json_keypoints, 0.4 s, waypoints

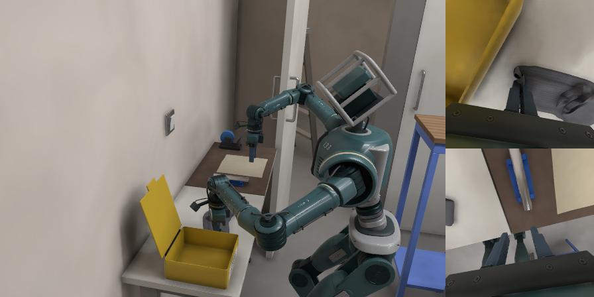R 430 -204 156, 0 1 -100, 1 -100 -1, 42. L 472 226 23, 4 -6 -100, 40 -91 7, 4. Base. Camera 145 1406 845, 24 -90 -37, -96 -27 3
{"right": {"points": [430.9, -205.3, 276.2, 430.1, -173.7, 156.4, 430.7, -235.2, 156.0]}, "left": {"points": [467.6, 233.2, 142.8, 477.0, 215.0, 23.9, 467.4, 236.8, 22.2]}, "base": [0.0, 0.0, 0.000]}

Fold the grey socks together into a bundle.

{"right": {"points": [431.4, -206.1, 277.1, 430.5, -174.9, 157.2, 431.0, -236.4, 157.0]}, "left": {"points": [492.0, 186.1, 202.9, 497.7, 170.5, 83.6, 492.6, 190.3, 82.5]}, "base": [0.4, -0.8, 0.000]}
